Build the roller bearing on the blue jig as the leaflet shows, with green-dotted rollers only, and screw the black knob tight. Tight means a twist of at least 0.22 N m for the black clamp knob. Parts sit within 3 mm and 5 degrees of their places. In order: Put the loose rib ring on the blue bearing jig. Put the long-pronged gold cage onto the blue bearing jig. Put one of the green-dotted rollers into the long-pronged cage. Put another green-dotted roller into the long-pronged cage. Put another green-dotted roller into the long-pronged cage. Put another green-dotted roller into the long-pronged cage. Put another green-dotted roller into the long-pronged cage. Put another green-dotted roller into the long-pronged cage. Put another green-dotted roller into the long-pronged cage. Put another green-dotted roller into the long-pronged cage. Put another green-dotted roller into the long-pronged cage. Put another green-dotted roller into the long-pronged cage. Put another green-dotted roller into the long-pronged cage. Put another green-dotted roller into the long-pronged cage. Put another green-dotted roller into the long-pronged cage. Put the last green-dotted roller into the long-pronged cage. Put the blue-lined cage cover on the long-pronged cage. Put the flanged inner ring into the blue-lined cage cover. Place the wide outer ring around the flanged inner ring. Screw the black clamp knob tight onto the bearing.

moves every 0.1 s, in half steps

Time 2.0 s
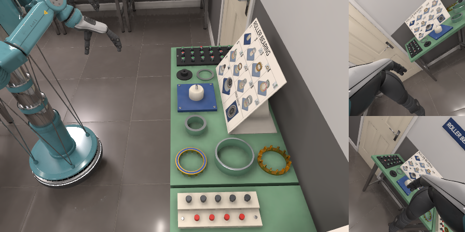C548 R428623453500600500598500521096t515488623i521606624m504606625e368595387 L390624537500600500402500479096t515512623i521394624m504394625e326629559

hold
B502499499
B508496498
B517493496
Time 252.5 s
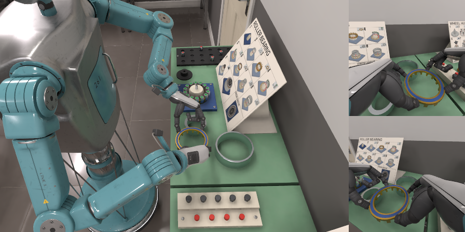C548 R509664368496577563600500506045t512506624i513588625m507544570e421650308 L507664391504577436400499493045t512495624i514412625m506456570e480623491

R508486600503502500500 L512484586e482470588
R508492615 L512490601499504499500e471466600
R508494618500502500500 L513494606499506499500e461464601
R510496620500504500500 L513498606e451464599
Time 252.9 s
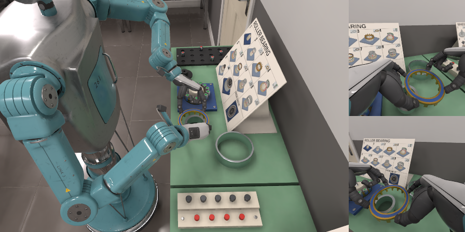C548 R511663389498577563600500504045t512506624i513588625m507544570e430656321 L510663412503577436400500496045t511494624i514412625m506456570e474616511

R510498620 L513496606499504499500e445460591
R508498621503502500500m500500499 L512498607499504501500
R508498621503502500500e542506575 L512496607499506501500
R509496622503502500500e558492553 L513496609
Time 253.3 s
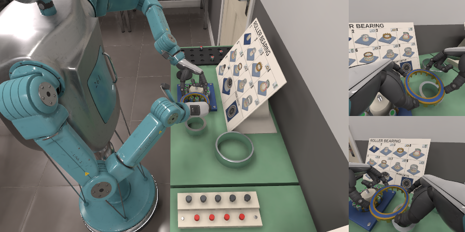C548 R514663413499577564600500501045t512506624i513588625m507544569e437659338 L513663436501577436400499498045t511494624i514412625m506456570e462608528

R511496621501504499500e567482542 L515496607499504499500
R510496620e571474544 L513498606499504499500
R508500615501502499500e568472550 L512500601499506499500
R507508598e545480554 L510508584
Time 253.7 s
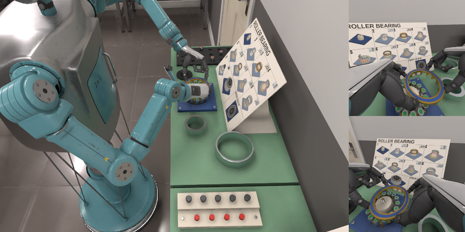C548 R516664435501577563600500499045t512506624i513588625m507544569e451654347 L516664458500577436400500501045t511494624i514412625m506456570e450599539

R505520575503502500500e517492552 L507518563t505492500
R501532547 L504532534
R500538524 L501538510
R498528510 L499528496
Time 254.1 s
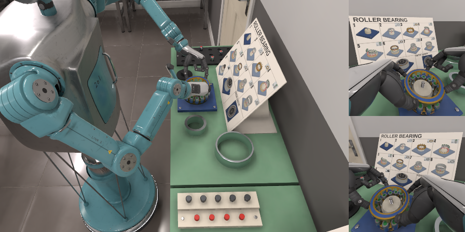C548 R517671443501577564600500498045t512506624i513588625m507544569e452654353 L517671466499577436400500501045t512494624i514412625m506456570e447598540

R498510507 L499510493
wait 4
R498498507
hold
hold
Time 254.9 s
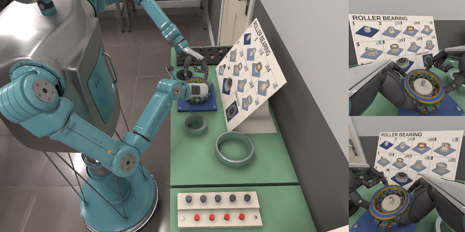C548 R517671443501577564600500498045t512506624i513588625m507544569e452654354 L517671466500577436400500501045t512494624i514412625m506456570e447600540

R497502505 L498502491499502501500
R497508503501498501500 L498506489
R497514503 L498512489
R497516505 L496516490499500501500
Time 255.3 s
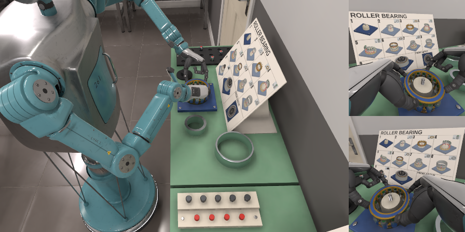C548 R517674442500577564600500499045t512506624i513588625m507544569e451655353 L517674465499577436400499501045t512494624i514412625m506456570e448601540

R497518505 L498516491
R497516505 L498516491
R497510505 L498510491
Rm500500499 Lm500500499
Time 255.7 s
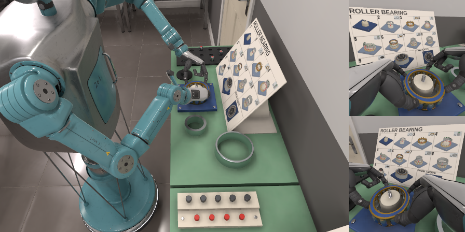C548 R517676442501577564600500499045t513506624i513588625m507544569e450655353 L517676465499577436400499501045t512494624i514412625m506456570e448603539

R498502507501500501500
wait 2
R499502501t502504500i501496500 L499500496t502496500i500504500
R499502496t501500500i499500500 L500500503t500501500i500501500
R499502490t500499500i500501500 L499500508i500499500
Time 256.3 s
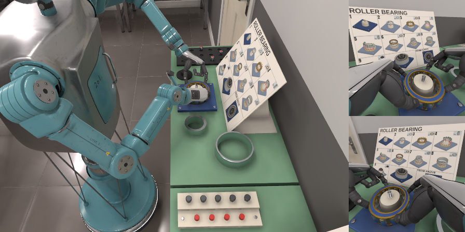C548 R517676442500577564600500499045t513506624i513588625m507544568e450655352 L517676466498577436400499501045t512494624i514411625m506456569e448603539

R500498484 L499496514t500501500
R500480484m500500501 L500478516
R500460484t501498500i501502500m500500503 L500458516t501501500m500500502
R500452479497498500500t501492500i501508500m500500504 L499440511t502500500i501500500m500500504
